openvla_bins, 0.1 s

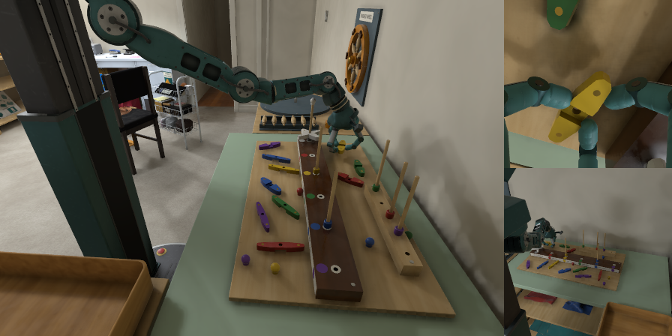R 309 -65 967, 7 84 54, -96 -8 26, 31, tips 0 -25 136, 21 12 136, -19 11 136. Base. Camera 476, -1 -86 -51

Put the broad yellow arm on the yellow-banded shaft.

128 127 128 128 128 128 27 128 128 128 128 128 128 128 128 128 128 128 128
